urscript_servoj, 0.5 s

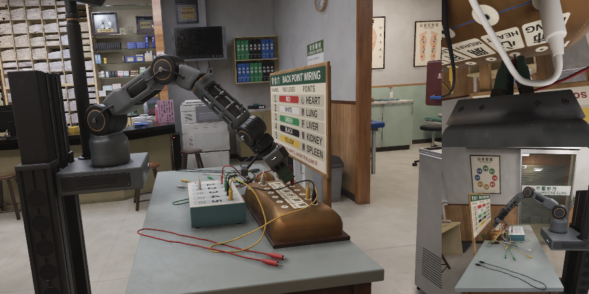R joints 28 54 79 41 19 -58, 648 -262 108, 56 -5 -82, 9 100 0, 11. Torso joints 546. Base. Camera 323 -1284 390, 11 98 -16, 99 -12 -6
servoj([0.4816, 0.9419, 1.3801, 0.7177, 0.3302, -1.0159])
rq_move(226)
set_torso([0.546])
set_base([0.000, 0.000, 0.0000])

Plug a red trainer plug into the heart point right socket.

servoj([0.4810, 0.9980, 1.3516, 0.7585, 0.3132, -1.0588])
rq_move(255)
set_base([0.000, 0.000, 0.0003])
